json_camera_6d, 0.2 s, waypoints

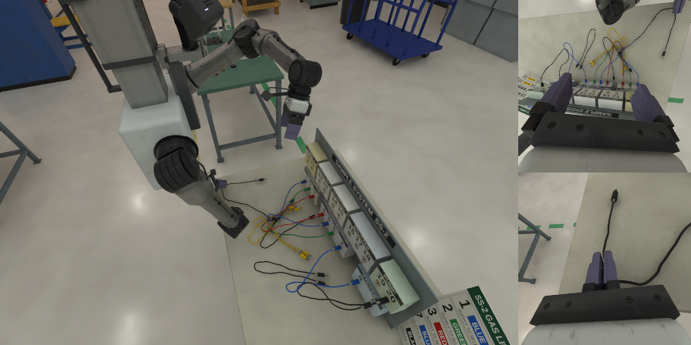R -184 60 1292, 83 0 56, 43 66 -62, 4. L 95 -141 803, -22 84 50, -6 -52 85, 94. Base. Camera 1033, -6 -67 -74
{"right": {"position": [-0.184, 0.060, 1.292], "rotation": [0.366, -0.756, -0.543, 0.427, 0.655, -0.623], "gripper": 0.004}, "left": {"position": [0.095, -0.141, 0.803], "rotation": [-0.974, -0.153, -0.164, -0.061, -0.522, 0.851], "gripper": 0.094}, "base": [0.000, 0.000, 0.000]}

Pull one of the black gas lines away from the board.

{"right": {"position": [-0.188, 0.057, 1.293], "rotation": [0.366, -0.755, -0.544, 0.427, 0.655, -0.623], "gripper": 0.005}, "left": {"position": [0.095, -0.141, 0.803], "rotation": [-0.975, -0.153, -0.163, -0.061, -0.521, 0.851], "gripper": 0.094}, "base": [0.000, 0.000, 0.000]}
